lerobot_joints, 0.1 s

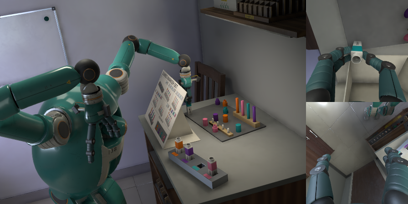R joints 30 125 19 119 135 -96 -47, 307 -314 346, 0 0 -100, 0 100 0, 126, tips 0 -75 146, 12 74 147, -12 74 147. L joints 92 127 -104 103 -73 64 -67, 268 617 91, -1 1 -100, 54 -84 -1, 20, tips 0 18 144, 12 -19 146, -12 -19 146. Torso joints 441. Base. Camera 861 -1082 832, -40 84 -37, 92 37 -14
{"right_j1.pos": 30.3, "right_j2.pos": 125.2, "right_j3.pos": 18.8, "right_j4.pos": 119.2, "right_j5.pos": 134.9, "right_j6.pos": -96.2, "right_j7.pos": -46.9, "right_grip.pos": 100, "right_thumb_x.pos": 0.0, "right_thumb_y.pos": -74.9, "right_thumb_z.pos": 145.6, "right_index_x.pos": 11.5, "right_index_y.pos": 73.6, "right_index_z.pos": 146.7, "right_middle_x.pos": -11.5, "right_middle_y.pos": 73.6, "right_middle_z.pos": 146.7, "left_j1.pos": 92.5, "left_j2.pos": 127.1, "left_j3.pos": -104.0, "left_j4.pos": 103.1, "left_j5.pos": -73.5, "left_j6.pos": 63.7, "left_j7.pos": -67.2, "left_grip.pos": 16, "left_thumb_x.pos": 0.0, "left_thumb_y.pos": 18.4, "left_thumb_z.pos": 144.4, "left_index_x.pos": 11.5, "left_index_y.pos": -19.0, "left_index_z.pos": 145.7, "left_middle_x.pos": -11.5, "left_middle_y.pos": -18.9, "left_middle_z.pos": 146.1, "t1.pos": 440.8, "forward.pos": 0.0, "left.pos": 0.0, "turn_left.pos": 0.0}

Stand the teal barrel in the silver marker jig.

{"right_j1.pos": 30.3, "right_j2.pos": 125.1, "right_j3.pos": 18.8, "right_j4.pos": 119.2, "right_j5.pos": 134.9, "right_j6.pos": -96.3, "right_j7.pos": -46.9, "right_grip.pos": 100, "right_thumb_x.pos": 0.0, "right_thumb_y.pos": -74.9, "right_thumb_z.pos": 145.6, "right_index_x.pos": 11.5, "right_index_y.pos": 73.6, "right_index_z.pos": 146.8, "right_middle_x.pos": -11.5, "right_middle_y.pos": 73.6, "right_middle_z.pos": 146.8, "left_j1.pos": 92.7, "left_j2.pos": 128.1, "left_j3.pos": -100.9, "left_j4.pos": 103.9, "left_j5.pos": -73.4, "left_j6.pos": 66.8, "left_j7.pos": -66.1, "left_grip.pos": 4, "left_thumb_x.pos": 0.0, "left_thumb_y.pos": 0.6, "left_thumb_z.pos": 136.8, "left_index_x.pos": 11.5, "left_index_y.pos": -4.1, "left_index_z.pos": 140.6, "left_middle_x.pos": -11.5, "left_middle_y.pos": -4.0, "left_middle_z.pos": 141.1, "t1.pos": 440.8, "forward.pos": -0.1, "left.pos": 0.1, "turn_left.pos": 0.0}
